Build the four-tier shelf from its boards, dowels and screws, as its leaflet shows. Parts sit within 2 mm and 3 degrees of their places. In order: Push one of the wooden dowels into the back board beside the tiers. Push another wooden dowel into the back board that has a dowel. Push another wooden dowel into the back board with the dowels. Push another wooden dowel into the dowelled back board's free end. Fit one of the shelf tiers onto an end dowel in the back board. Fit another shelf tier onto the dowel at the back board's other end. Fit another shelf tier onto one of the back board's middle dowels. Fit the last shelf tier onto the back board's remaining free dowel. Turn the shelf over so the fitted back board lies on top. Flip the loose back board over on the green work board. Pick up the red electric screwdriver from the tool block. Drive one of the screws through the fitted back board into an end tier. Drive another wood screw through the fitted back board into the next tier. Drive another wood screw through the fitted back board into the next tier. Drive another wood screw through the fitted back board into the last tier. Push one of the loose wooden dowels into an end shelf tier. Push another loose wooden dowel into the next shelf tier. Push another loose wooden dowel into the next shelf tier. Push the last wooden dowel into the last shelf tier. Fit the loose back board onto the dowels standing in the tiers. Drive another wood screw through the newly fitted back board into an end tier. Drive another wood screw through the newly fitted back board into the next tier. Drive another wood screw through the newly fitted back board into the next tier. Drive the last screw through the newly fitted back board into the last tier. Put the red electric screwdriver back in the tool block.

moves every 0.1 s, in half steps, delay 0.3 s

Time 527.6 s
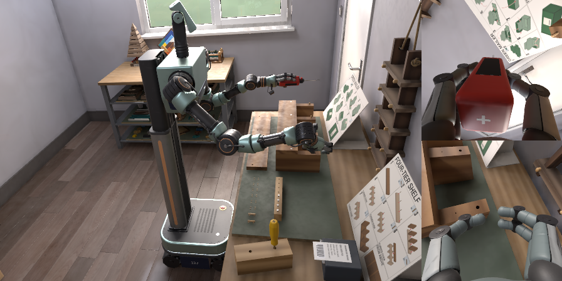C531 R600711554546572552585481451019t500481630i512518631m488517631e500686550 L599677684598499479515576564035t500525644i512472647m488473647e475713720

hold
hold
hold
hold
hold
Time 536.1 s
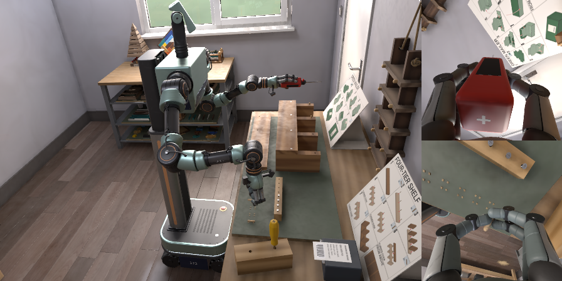C531 R523727501500600501532501405000t500491629i512503628m488507631e445677515 L600677682598499478515576563035t500525644i512472647m488473647e475713720

Rt500506496i500498499m500492495 B498516562
B498517564
B498515558
B499512546
B500507529
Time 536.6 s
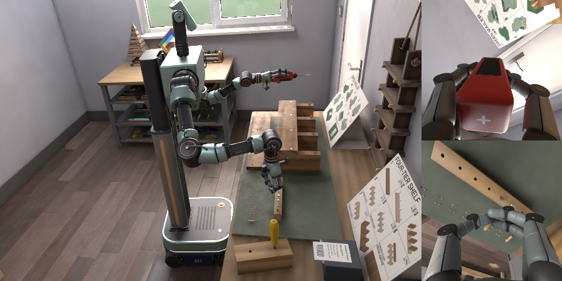C531 R548727524500600500549500413000t500492630i512502628m488507631e469677525 L591678717600499496504576565035t500525644i512472647m488473647e462713732

hold
hold
hold
hold
hold
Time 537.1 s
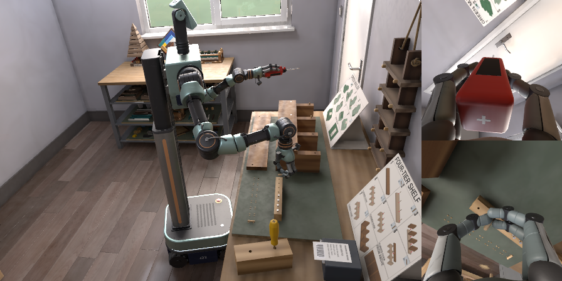C531 R559727538500600500557500418000t500492630i512502628m488507631e480677531 L584678734600499505498576565035t500525644i512472647m488473647e454713737

hold
hold
hold
R508486518508490497500
R523472538517480493500
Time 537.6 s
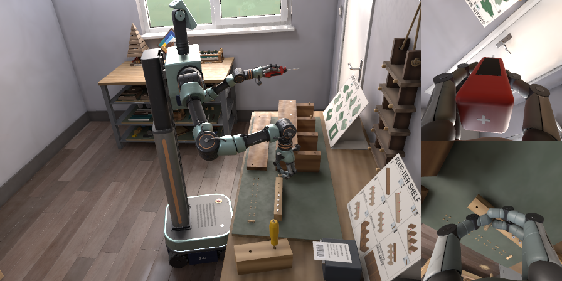C531 R559727538500600500557500418000t500492630i512502628m488507631e480677531 L584678733600499505498576565035t500525644i512472647m488473647e455713736

R535456557525470487500
R542448571531464482500
R547442580535458478500
R550444586538456475500
R551448584538458472500
